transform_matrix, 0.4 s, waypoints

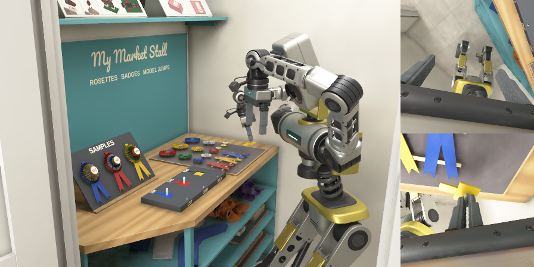R 93 -485 958, -27 8 -96, -31 -95 1, 6. L 313 135 1192, 0 0 -100, 0 -100 0, 110. Base. Camera 789 1346 1533, -23 -93 -27, -97 24 0
right matrix: 0.914 -0.308 -0.266 0.093 -0.297 -0.951 0.079 -0.485 -0.277 0.006 -0.961 0.958; gripper: 0.006
left matrix: 1.000 0.001 0.001 0.313 0.001 -1.000 -0.001 0.135 0.001 0.001 -1.000 1.192; gripper: 0.110
base: 0.000 0.000 0.000

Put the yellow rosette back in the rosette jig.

right matrix: 0.688 -0.699 -0.196 0.215 -0.673 -0.715 0.187 -0.393 -0.271 0.003 -0.963 0.959; gripper: 0.000
left matrix: 1.000 0.001 0.000 0.314 0.001 -1.000 -0.002 0.135 0.000 0.002 -1.000 1.192
